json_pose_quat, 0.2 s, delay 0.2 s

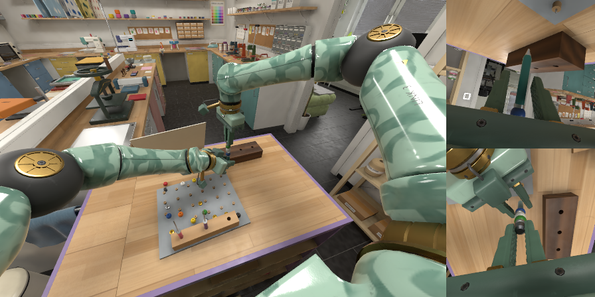R 523 -242 217, 0 0 -100, 100 2 0, 13. L 520 -241 113, 28 -77 -57, 94 34 0, 30. Base. Head -25 41. Camera 136 -36 552, 69 -32 -65, -43 -90 0
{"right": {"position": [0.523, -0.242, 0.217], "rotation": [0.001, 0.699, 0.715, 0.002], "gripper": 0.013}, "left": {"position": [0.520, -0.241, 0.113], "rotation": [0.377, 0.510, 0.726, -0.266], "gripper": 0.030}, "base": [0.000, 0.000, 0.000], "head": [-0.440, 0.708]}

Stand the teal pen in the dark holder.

{"right": {"position": [0.523, -0.242, 0.218], "rotation": [0.000, 0.698, 0.716, 0.001], "gripper": 0.000}, "left": {"position": [0.517, -0.230, 0.121]}}
